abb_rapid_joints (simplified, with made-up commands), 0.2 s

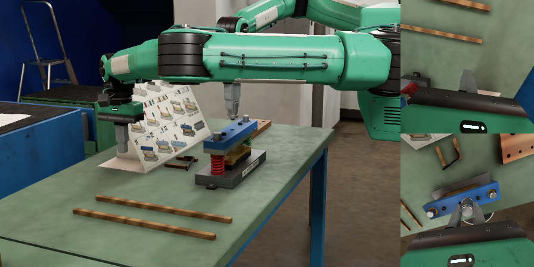R joints 107 22 -104 105 -77 79 -91, 522 -28 193, 1 0 -100, -15 -99 0, 28. L joints 96 34 -105 74 -83 80 -52, 715 250 121, 0 0 -100, 100 0 0, 0. Torso joints 654. Base. Camera -46 1349 513, 42 -87 -26, -90 -43 -3
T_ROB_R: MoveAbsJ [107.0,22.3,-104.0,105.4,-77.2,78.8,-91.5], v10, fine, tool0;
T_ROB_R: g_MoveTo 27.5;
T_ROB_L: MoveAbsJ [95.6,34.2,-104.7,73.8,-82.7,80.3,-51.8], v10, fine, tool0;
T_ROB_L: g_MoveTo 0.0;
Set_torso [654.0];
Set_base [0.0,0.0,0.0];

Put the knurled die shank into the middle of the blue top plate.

T_ROB_R: MoveAbsJ [105.8,19.0,-103.2,104.8,-77.9,78.6,-95.6], v200, fine, tool0;
T_ROB_R: g_MoveTo 0.0;
T_ROB_L: MoveAbsJ [95.7,34.2,-104.7,73.9,-82.7,80.3,-51.7], v10, fine, tool0;
T_ROB_L: g_MoveTo 0.1;
